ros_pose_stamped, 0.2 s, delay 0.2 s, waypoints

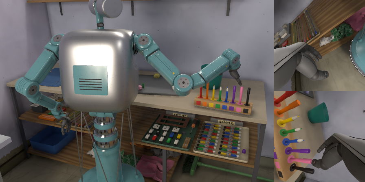R 170 -753 936, 6 -50 -86, 100 8 2, 16, tips 15 25 124, 15 68 125, 7 43 71. L 111 323 564, -26 0 -97, -97 0 26, 46, tips 15 -16 124, 21 -77 125, 4 -77 125. Base. Camera -1258 -467 1456, 91 19 -38, 19 -98 -4
right_pose: {position: {x: 0.1704, y: -0.7529, z: 0.9362}, orientation: {x: 0.658, y: 0.707, z: -0.169, w: 0.199}}
right_gripper: {position: 0.0160}
right_thumb: {thumb_x: 0.0150, thumb_y: 0.0250, thumb_z: 0.1238}
right_index: {index_x: 0.0150, index_y: 0.0685, index_z: 0.1253}
right_middle: {middle_x: 0.0067, middle_y: 0.0435, middle_z: 0.0713}
left_pose: {position: {x: 0.1105, y: 0.3230, z: 0.5640}, orientation: {x: 0.700, y: -0.702, z: -0.092, w: 0.093}}
left_gripper: {position: 0.0464}
left_thumb: {thumb_x: 0.0151, thumb_y: -0.0160, thumb_z: 0.1243}
left_index: {index_x: 0.0211, index_y: -0.0774, index_z: 0.1254}
left_middle: {middle_x: 0.0043, middle_y: -0.0774, middle_z: 0.1250}
base: {forward: 0.0000, left: 0.0000, turn_left: 0.000}

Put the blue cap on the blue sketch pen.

right_pose: {position: {x: 0.1983, y: -0.7153, z: 0.9451}, orientation: {x: 0.618, y: 0.744, z: -0.152, w: 0.204}}
right_gripper: {position: 0.0159}
right_thumb: {thumb_x: 0.0151, thumb_y: 0.0246, thumb_z: 0.1238}
right_index: {index_x: 0.0149, index_y: 0.0686, index_z: 0.1252}
right_middle: {middle_x: 0.0057, middle_y: 0.0435, middle_z: 0.0727}
left_pose: {position: {x: 0.1103, y: 0.3231, z: 0.5644}, orientation: {x: 0.700, y: -0.703, z: -0.090, w: 0.092}}
left_gripper: {position: 0.0457}
left_thumb: {thumb_x: 0.0153, thumb_y: -0.0162, thumb_z: 0.1244}
left_index: {index_x: 0.0211, index_y: -0.0783, index_z: 0.1255}
left_middle: {middle_x: 0.0042, middle_y: -0.0781, middle_z: 0.1251}
base: {forward: 0.0001, left: 0.0006, turn_left: 0.000}
